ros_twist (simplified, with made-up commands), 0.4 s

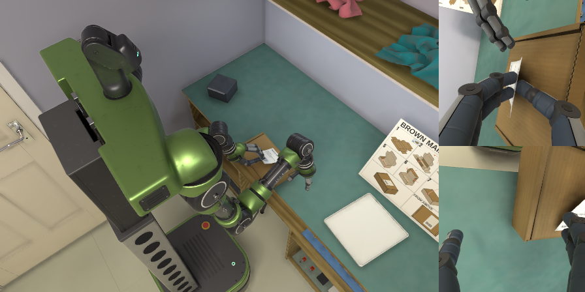R 505 -154 853, -1 34 -94, -14 93 34, 126, tips 0 -75 145, 12 73 147, -12 74 147. L 438 -13 889, 75 -40 -52, -59 -6 -81, 0, tips 0 13 144, 12 -1 146, -12 -3 146. Base. Camera -48 -636 2121, 25 52 -82, 82 -57 -11

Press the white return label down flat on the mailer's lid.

right_twist: {linear: {x: -0.001, y: 0.001, z: -0.001}, angular: {x: 0.00, y: 0.00, z: 0.00}}
right_gripper: {position: 0.126}
right_thumb: {thumb_x: 0.000, thumb_y: 0.000, thumb_z: 0.000}
right_index: {index_x: 0.000, index_y: 0.000, index_z: 0.000}
right_middle: {middle_x: 0.000, middle_y: 0.000, middle_z: 0.000}
left_twist: {linear: {x: -0.014, y: 0.001, z: -0.048}, angular: {x: -0.01, y: -0.01, z: 0.00}}
left_gripper: {position: 0.000}
left_thumb: {thumb_x: 0.000, thumb_y: 0.000, thumb_z: 0.000}
left_index: {index_x: 0.000, index_y: 0.000, index_z: 0.000}
left_middle: {middle_x: 0.000, middle_y: 0.000, middle_z: 0.000}
cmd_vel: {linear: {x: 0.000, y: 0.000}, angular: {z: 0.000}}
